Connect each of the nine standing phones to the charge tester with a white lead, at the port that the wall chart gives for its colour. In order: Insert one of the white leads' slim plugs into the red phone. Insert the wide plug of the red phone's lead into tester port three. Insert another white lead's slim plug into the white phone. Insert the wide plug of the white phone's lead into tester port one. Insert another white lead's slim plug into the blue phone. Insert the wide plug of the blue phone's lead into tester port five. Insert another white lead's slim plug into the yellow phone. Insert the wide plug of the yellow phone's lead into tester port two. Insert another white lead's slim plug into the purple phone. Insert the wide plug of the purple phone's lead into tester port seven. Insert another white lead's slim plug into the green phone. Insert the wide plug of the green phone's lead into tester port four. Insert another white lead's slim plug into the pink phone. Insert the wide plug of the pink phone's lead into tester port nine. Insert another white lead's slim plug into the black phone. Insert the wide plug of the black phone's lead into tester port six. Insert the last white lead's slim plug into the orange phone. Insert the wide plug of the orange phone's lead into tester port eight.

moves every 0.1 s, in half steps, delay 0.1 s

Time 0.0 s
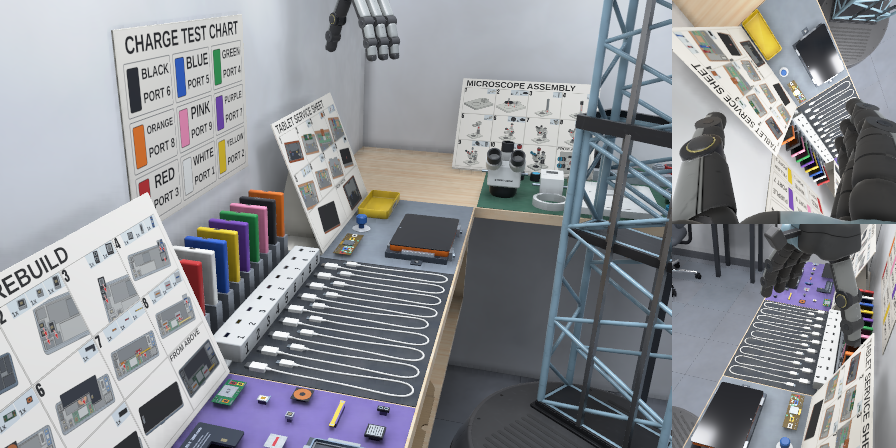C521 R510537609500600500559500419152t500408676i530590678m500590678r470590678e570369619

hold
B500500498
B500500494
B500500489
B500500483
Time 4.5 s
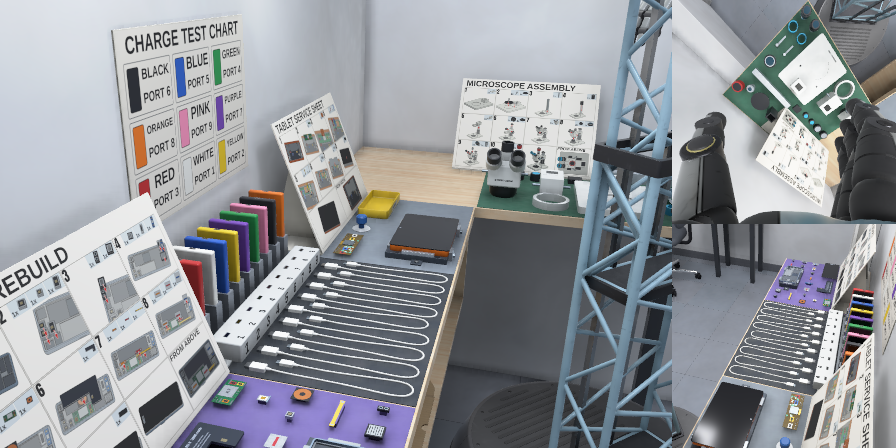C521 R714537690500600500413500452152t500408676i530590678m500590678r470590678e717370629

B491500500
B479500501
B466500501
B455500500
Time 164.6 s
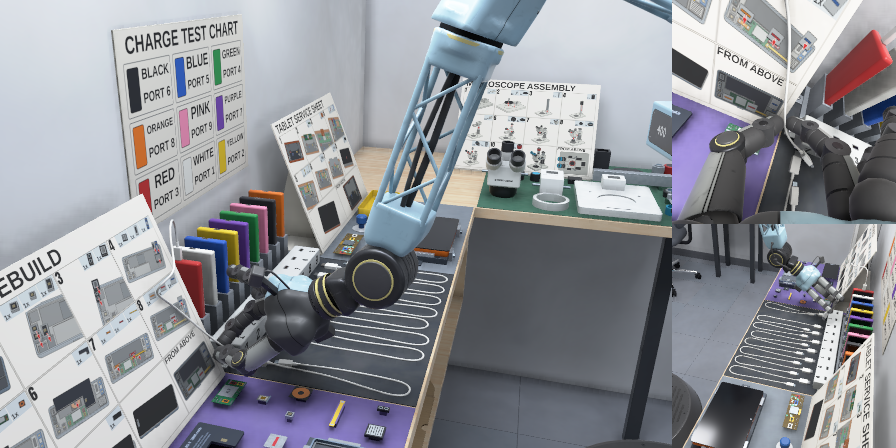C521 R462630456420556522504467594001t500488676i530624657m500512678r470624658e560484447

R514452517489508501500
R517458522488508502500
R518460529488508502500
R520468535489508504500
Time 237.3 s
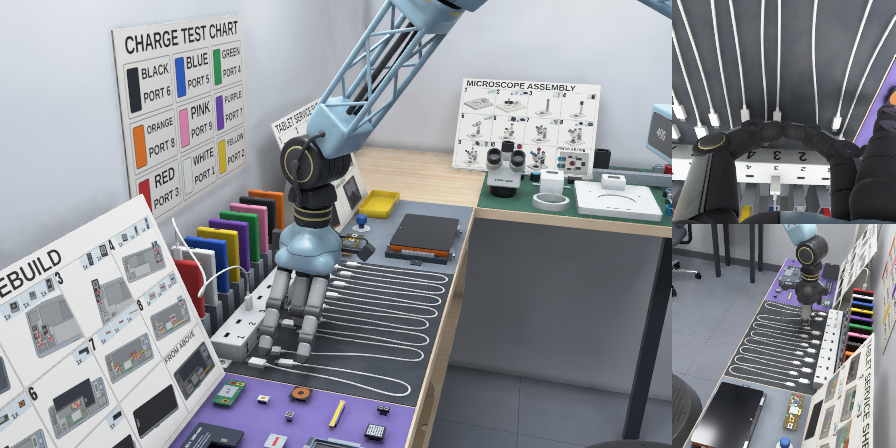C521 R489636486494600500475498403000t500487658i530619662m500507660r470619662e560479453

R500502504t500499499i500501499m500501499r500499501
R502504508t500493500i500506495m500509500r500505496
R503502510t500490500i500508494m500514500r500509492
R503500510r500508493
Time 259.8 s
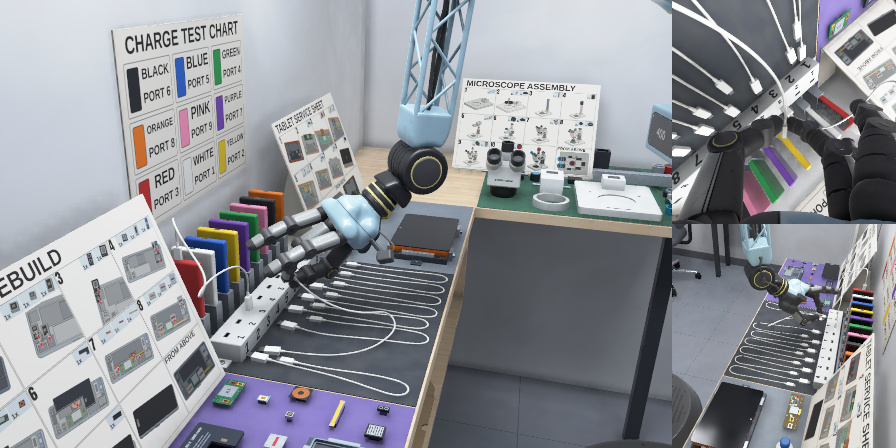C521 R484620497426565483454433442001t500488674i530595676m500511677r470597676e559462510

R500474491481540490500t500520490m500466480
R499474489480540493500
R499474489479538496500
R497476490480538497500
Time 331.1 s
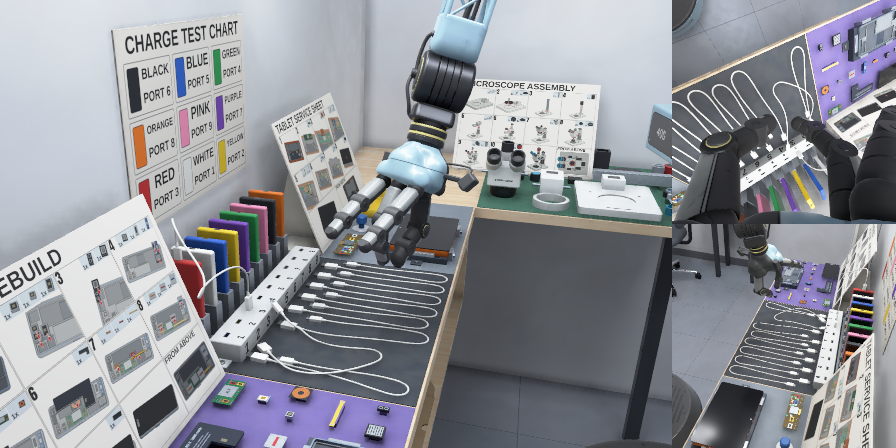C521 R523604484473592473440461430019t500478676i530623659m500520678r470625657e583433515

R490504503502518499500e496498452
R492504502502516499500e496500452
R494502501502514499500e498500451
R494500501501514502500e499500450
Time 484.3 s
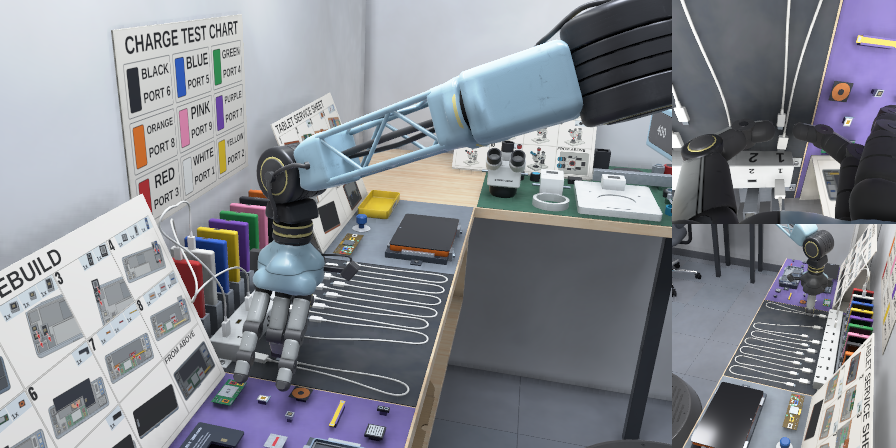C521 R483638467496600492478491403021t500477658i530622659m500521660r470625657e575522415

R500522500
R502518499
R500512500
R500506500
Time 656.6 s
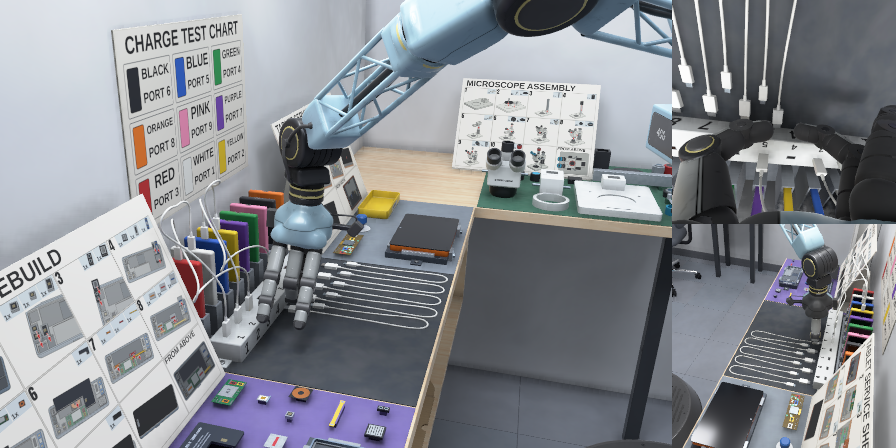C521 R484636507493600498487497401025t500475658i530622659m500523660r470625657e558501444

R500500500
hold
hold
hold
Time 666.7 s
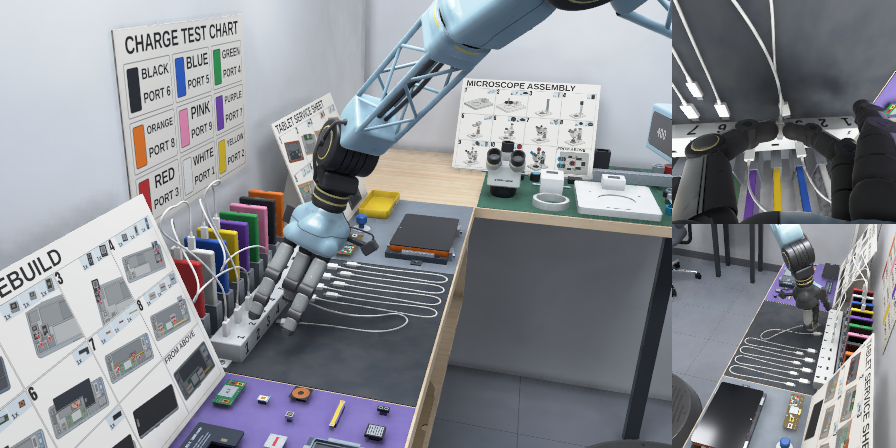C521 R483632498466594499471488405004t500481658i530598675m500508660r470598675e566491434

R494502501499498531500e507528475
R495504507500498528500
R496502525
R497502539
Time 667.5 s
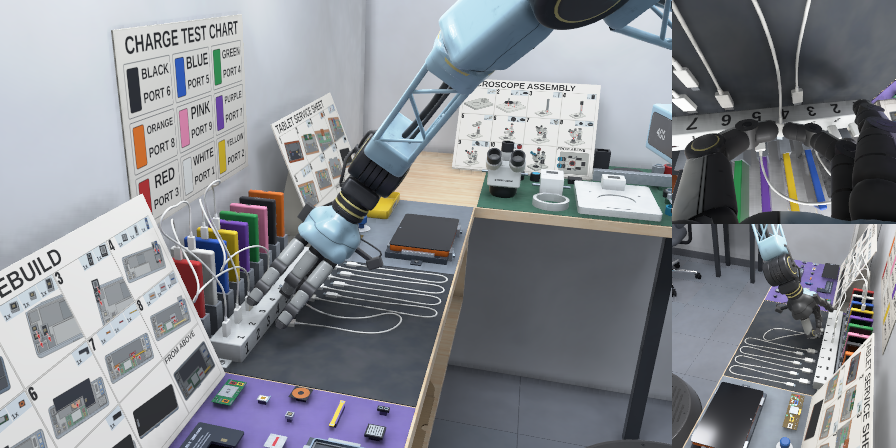C521 R481633505444583497476480405004t500481658i530598675m500508660r470597675e564497435

R500518500
hold
hold
hold
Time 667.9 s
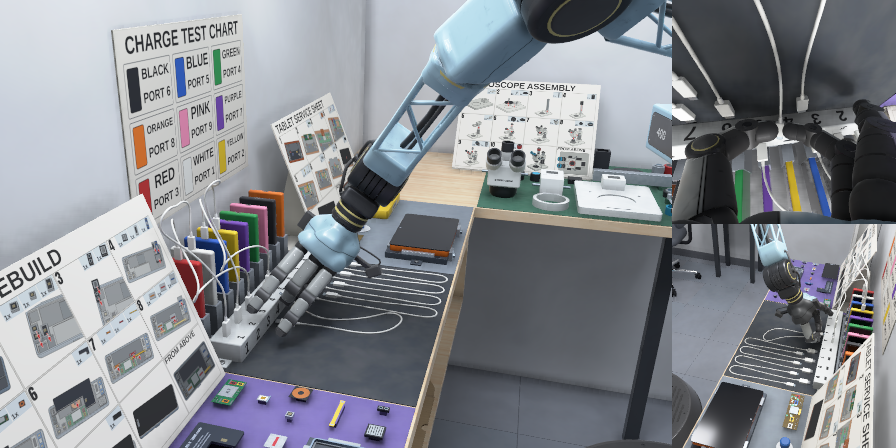C521 R481637505444583497476480405004t500481658i530598675m500508660r470597675e563500435

hold
R501502502
R499506503
hold
hold
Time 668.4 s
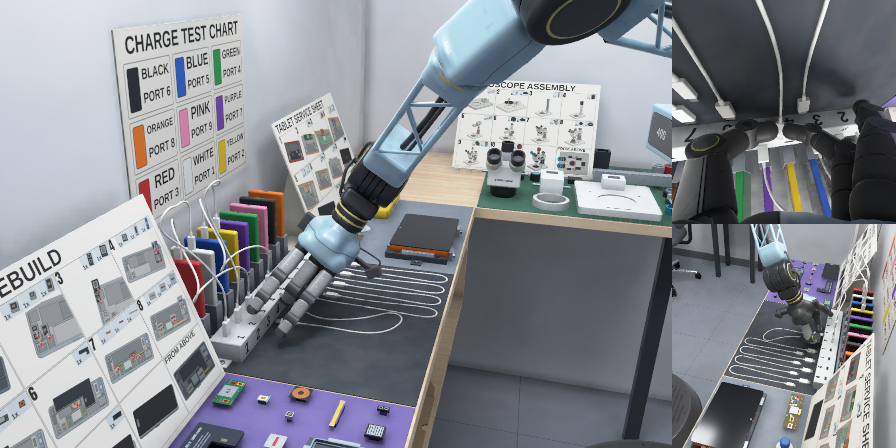C521 R480637506444583497476480405004t500481658i530598675m500508660r470597675e562501435

hold
Rt500503498m500496498r500499500
Rt500500499m500499500r500499500
Rt500499500m500501500r500501500
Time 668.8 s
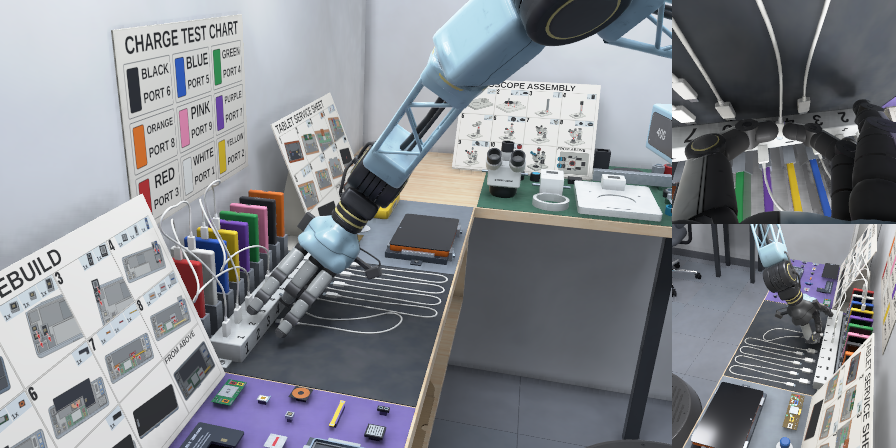C521 R480637506444583497476480405004t500481658i530598675m500508660r470597676e562501435

Rr500501500
Rt500498500m500502500
Rm500502500
Rt500495500i500505497m500506500r500505497
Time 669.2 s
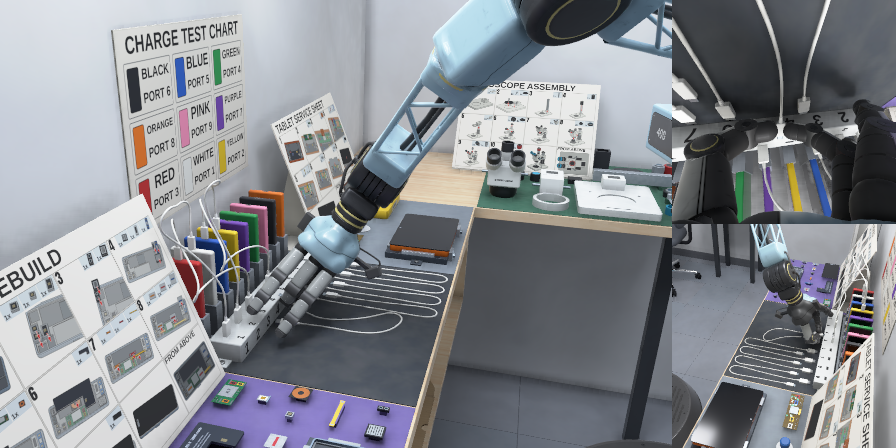C521 R480637506444583497476480405007t500480658i530598675m500509660r470598676e562501435

Rt500493500i500514491m500511500r500514491
Ri500516490m500511500r500516490
Rt500497500i500516489r500516489
Rt500501500i500514490r500513490
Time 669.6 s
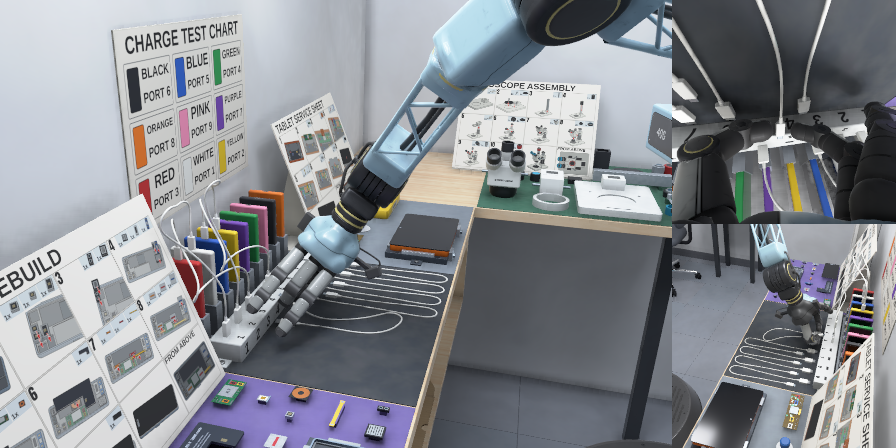C521 R480637506444583497476480405023t500473658i530612667m500520660r470611667e562501435

Ri500510492r500511492
Rt500502500
Ri500503497r500504497
R503496501t500501500r500501499
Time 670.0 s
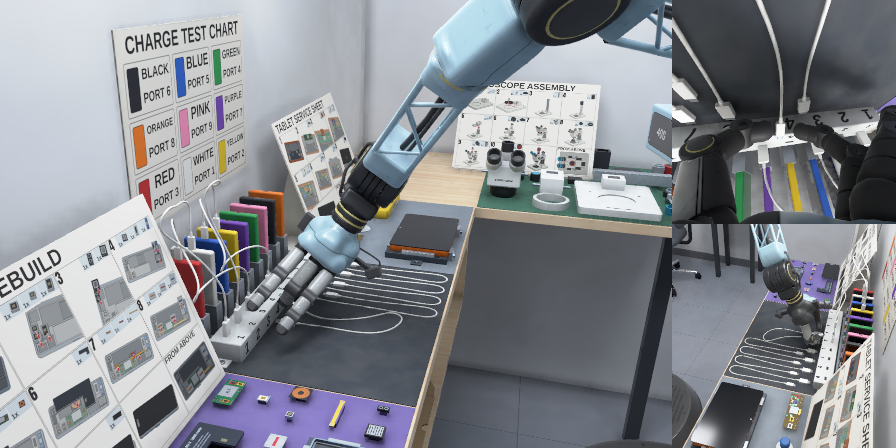C521 R480637506444583497476480405024t500475658i530623658m500522661r470624658e562501435

R509488500
R516476500i500501499
R523466501e515472489
R519468501e513476490
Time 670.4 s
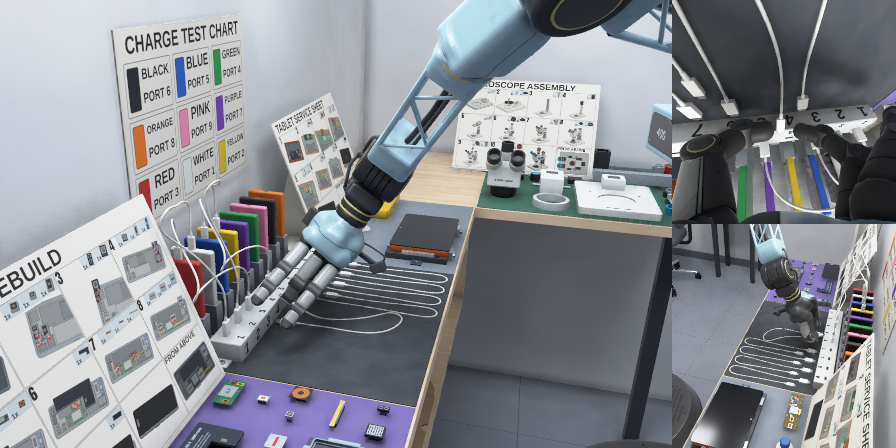C521 R483634506444583497476480405023t500475658i530624657m500522661r470624657e563499435

R512484500
hold
hold
hold
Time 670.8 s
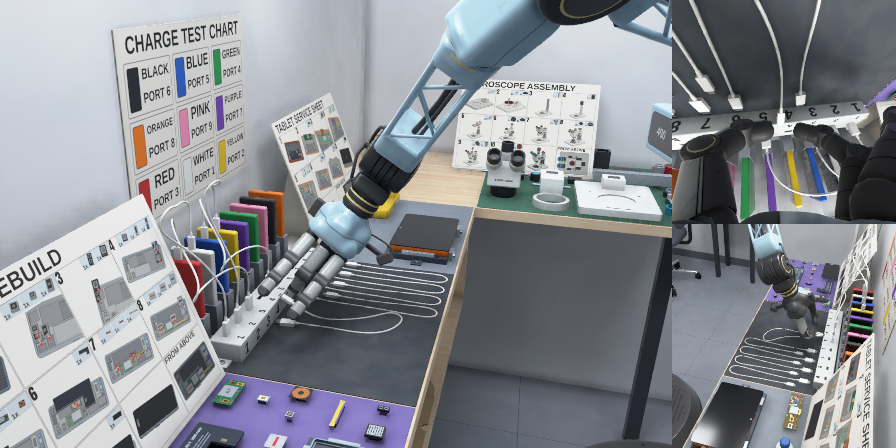C521 R485631506444583497476480405023t500475658i530624657m500522661r470624657e565496433

hold
Re504508491
Re507528480
R500500500e513542465
Re515550462
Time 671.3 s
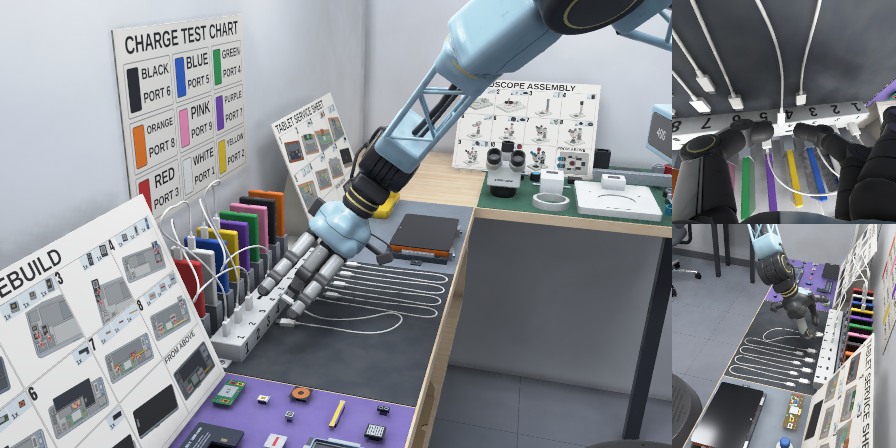C521 R485631506444583497476480405023t500475658i530624657m500522661r470624657e566498431

Re516550463
Re518554462
Re516556468
R500500500e518558467
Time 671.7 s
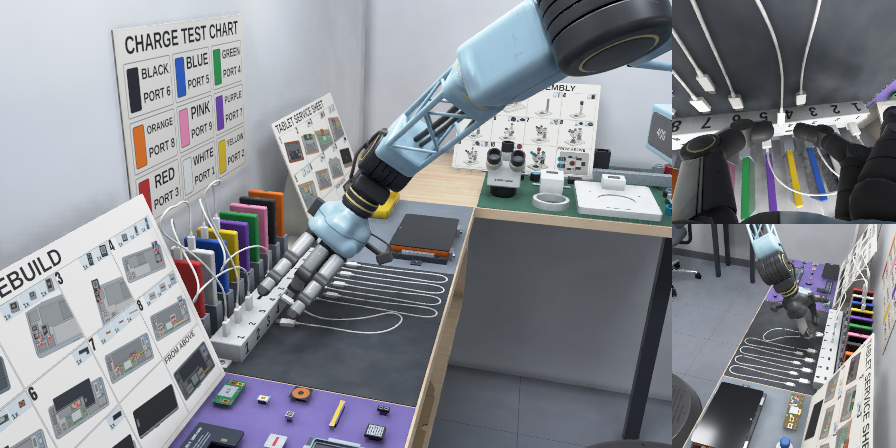C521 R485631506445583497476480405023t500475658i530624657m500522661r470624657e569509424

Re517554472
hold
hold
hold
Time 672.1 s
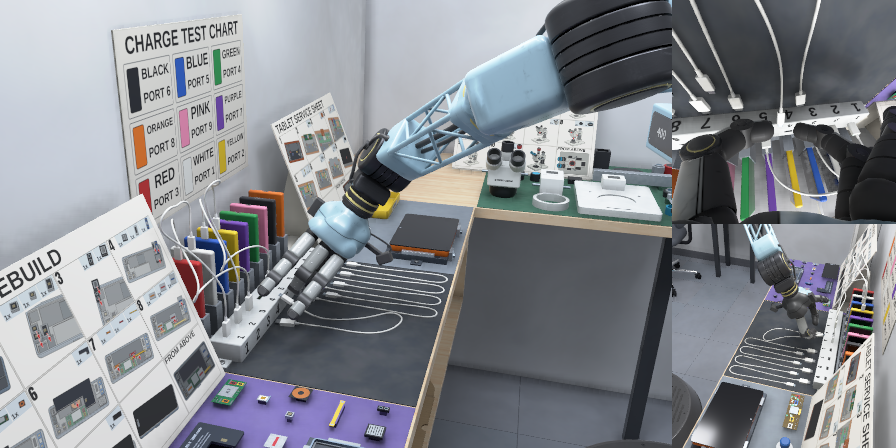C521 R485631506445583497476480405023t500475658i530624657m500522661r470624657e572518419

hold
hold
Rt500495506m500506505
Rt500479516m500524516
Rt500454521m500549520
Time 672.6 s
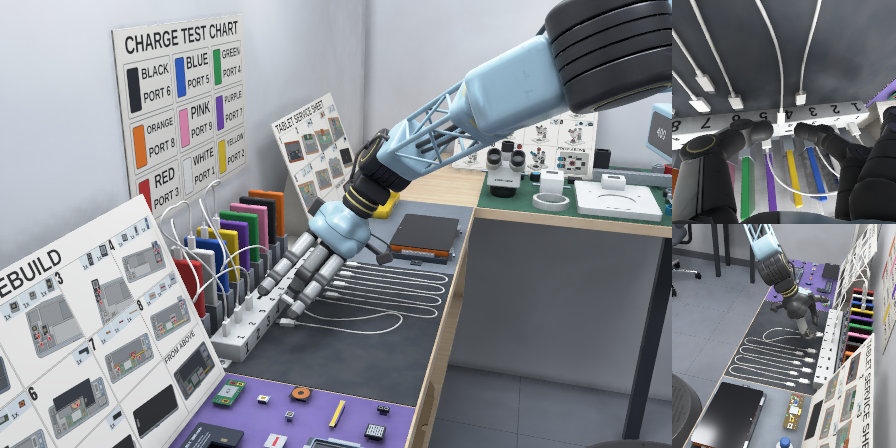C521 R485631506444583497476480405028t500473661i530624657m500525663r470624657e572518419

Rt500445514m500557512
Rt500454505m500540503
Rt500470497m500525497
Rt500484496
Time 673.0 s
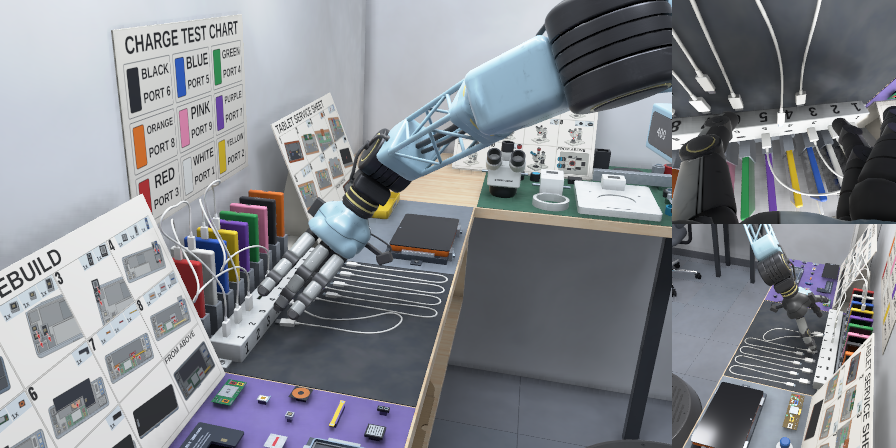C521 R485631506444583497476480405141t500418679i530624657m500582680r470624657e572518419

hold
Rt500498499m500500499
Rt500503499m500495500
R501498502498498501500t500507500m500492500
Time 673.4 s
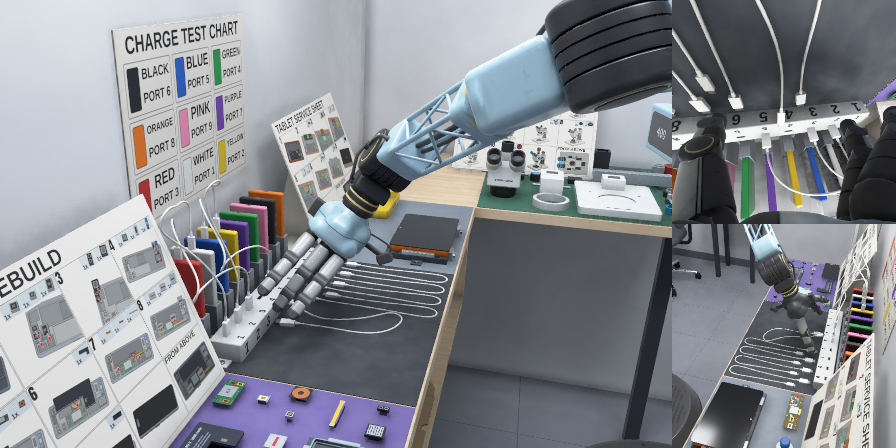C521 R485631506444583497476480405152t500409676i530624657m500590678r470624657e572518419

Rt500509499m500490500
R500500504496498500500t500510500m500490500
R499500503t500509499m500490499
R500498504t500508500m500489500e495506507
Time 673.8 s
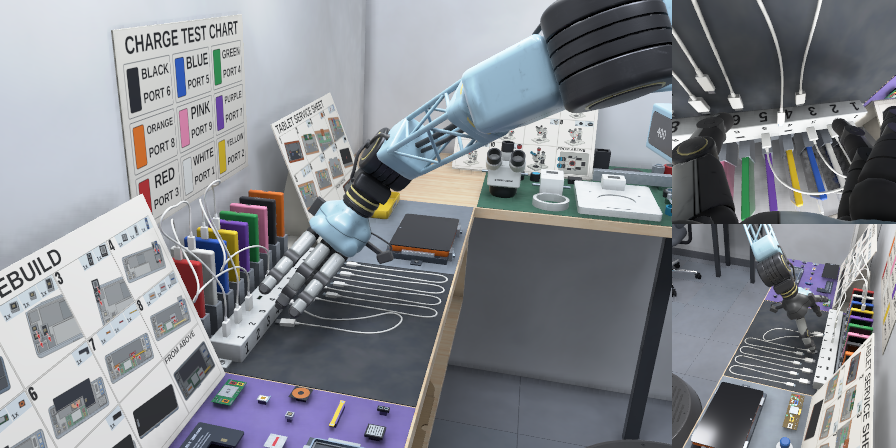C521 R485631506444583495477478405134t500420676i530624657m500577679r470624657e571518420

R501498502497498502500t500506500m500489500
R501500502t500506500m500489500
R500500504496498500500t500507500m500489500
Rt500508500m500489500
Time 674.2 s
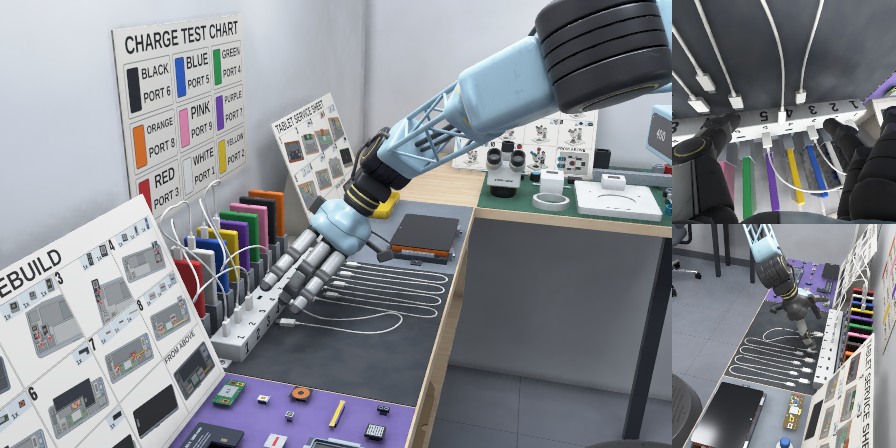C521 R485631507444582492478476405113t500427676i530624657m500564678r470624657e570519421

R501498502t500508499m500488500
R501498502497498502500t500508500m500488500
Rt500509500m500488500
R500500504496498500500t500509500m500489500
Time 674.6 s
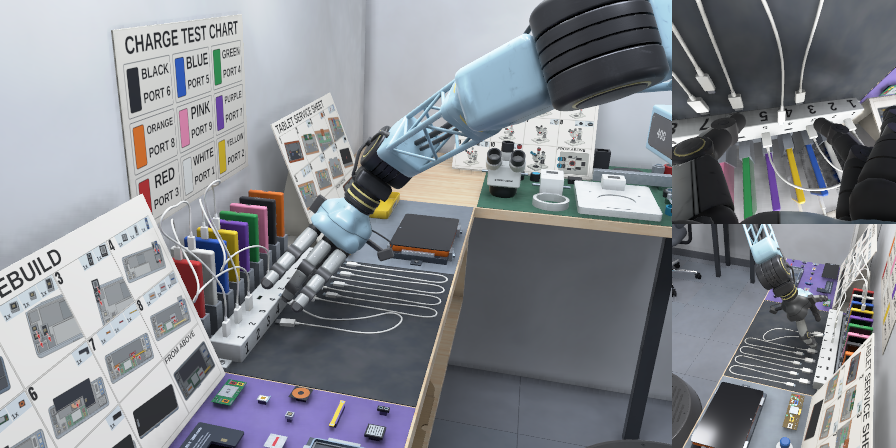C521 R485630507443582490479474406091t500436676i530624657m500550678r470624657e569518423

Rt500509500m500488500
R502498503497498499500t500509500m500488500
R501498502496498500500t500509500m500488500
R499498503t500510500m500488500
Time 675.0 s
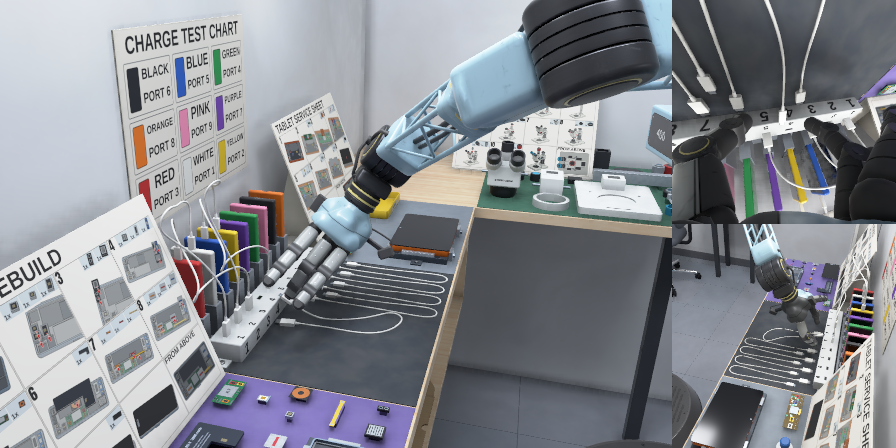C521 R485630507444582487481472406068t500446676i530624657m500537678r470624657e567518424

R499500503t500511500m500488500
R502498503497498502500t500512500m500488500
Rt500512500m500494500
R500500504t500512500m500495500
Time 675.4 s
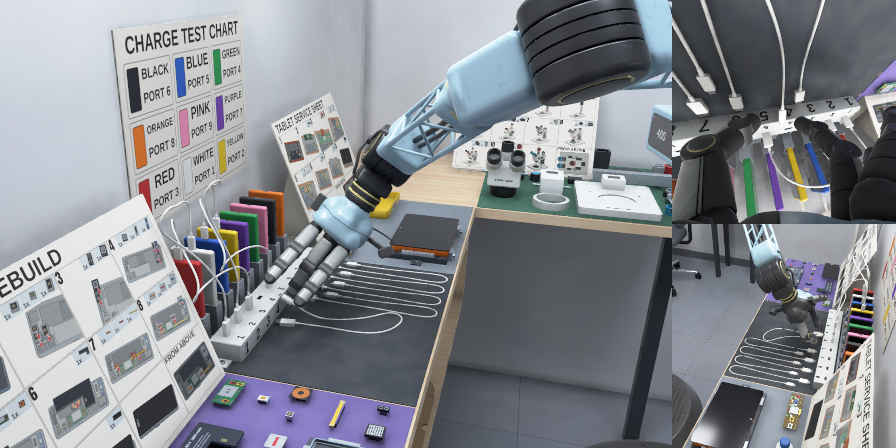C521 R485630508443581485482469407042t500457676i530624657m500523678r470624657e566518426

R501500502497498499500t500512500
R501500502496498500500t500513500
Rt500513500
Rt500505498i500499501m500492497r500499501
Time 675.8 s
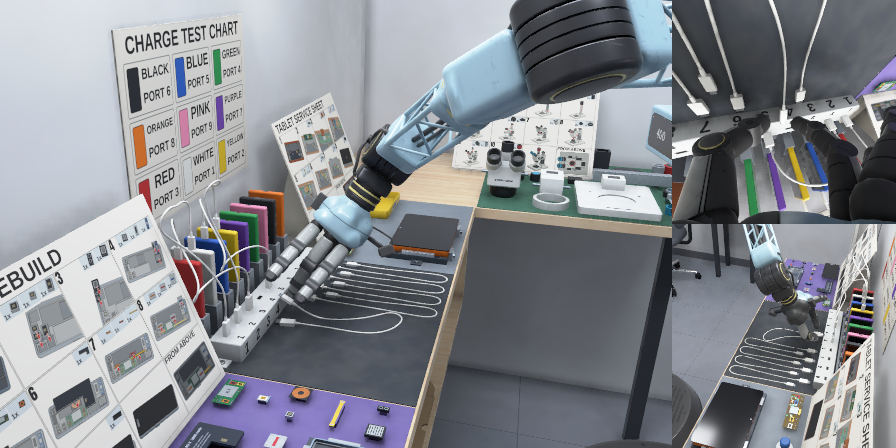C521 R485630508443580483483467407025t500471676i530624657m500520678r470624657e565517428

Rt500502500i500501500m500499500r500501500
Rt500503500m500501500
Rt500505499i500499501m500497499r500499501
R499500503494496501500t500502500i500499501m500502501r500499500
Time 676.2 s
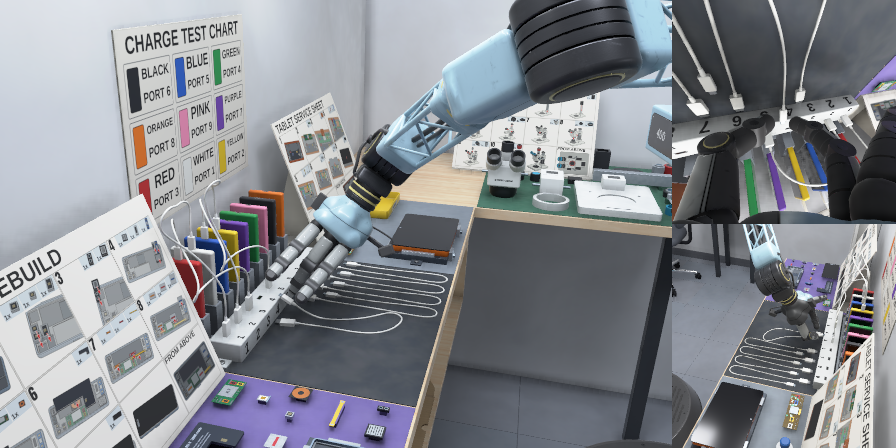C521 R485630508443580482483467407018t500476676i530625657m500518678r470625657e565517428

R501504506486494503500t500502500i500501499e477506532
R502506508481492504500m500503501r500502498
R501506506481490504500r500503497
R499506507481490504500r500503497
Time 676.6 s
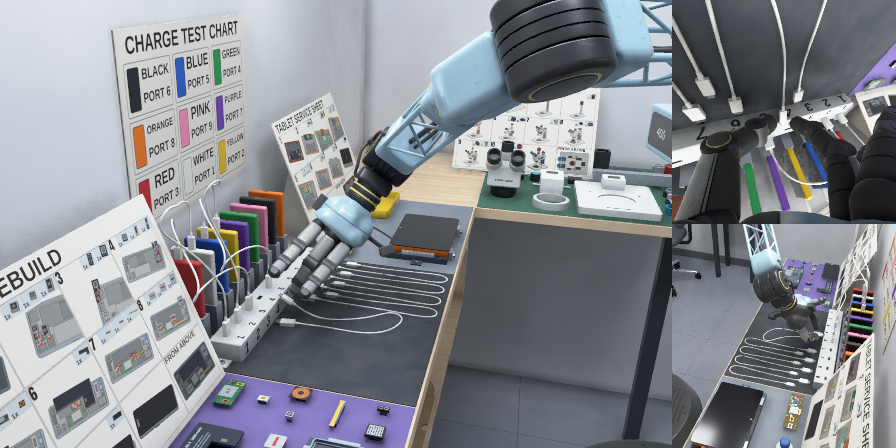C521 R486631509442577472488458410017t500479676i530623658m500518678r470620661e561518434

R500506509481490504500i500502498r500505496
R502506508481490504500
R503506505481492504500r500505496
R501506506481492504500r500504496e476518550
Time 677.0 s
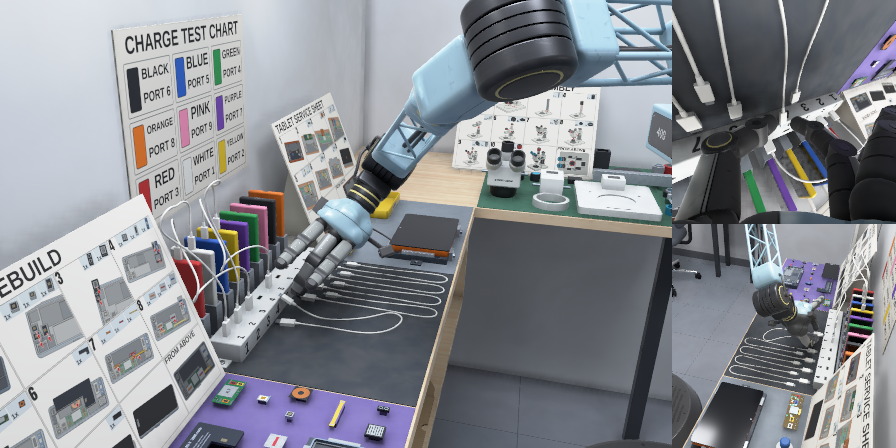C521 R486632510443571459495447416017t500479676i530623659m500519678r470622659e554520445

R501506506481490504500r500502498
R501506506479490503500
R499502507480490505500
R501504506488494502500
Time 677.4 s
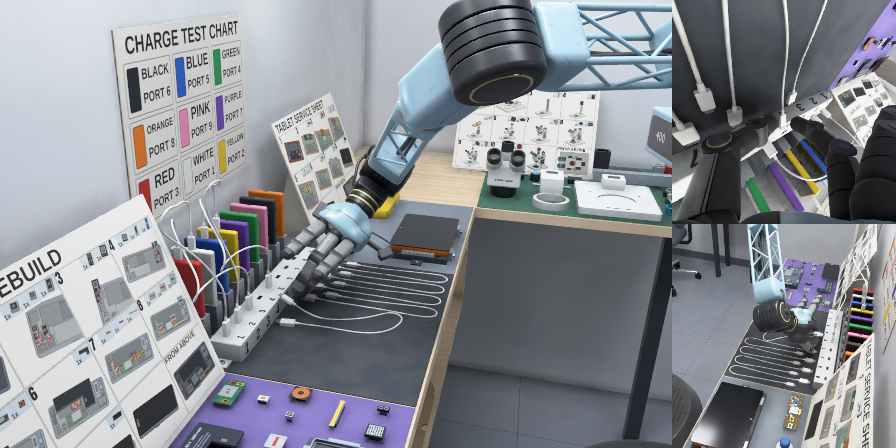C521 R486633511444562446502435424017t500479676i530623659m500519678r470625657e549523456

R501502502
hold
hold
hold
